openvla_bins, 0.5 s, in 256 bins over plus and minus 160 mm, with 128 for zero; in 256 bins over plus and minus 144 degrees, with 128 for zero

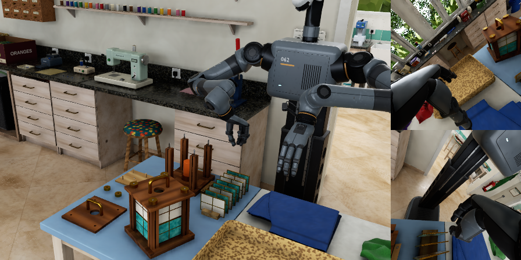R 169 50 1531, 2 96 29, 89 -15 43, 10, tips 17 34 123, 25 60 124, 6 61 124, -13 40 66. L 307 108 1219, -4 93 37, 53 -30 79, 96, tips 17 13 122, 29 -106 123, 6 -107 125, -18 -107 121. Base. Camera 824, 3 -93 -37

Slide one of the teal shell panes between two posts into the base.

133 200 152 126 104 117 38 128 123 129 128 131 129 128 131 129 128 128 129 128 128 128 128 128 128 255 128 128 128 128 128 128 128 128 128 128 128 128 128 128 128
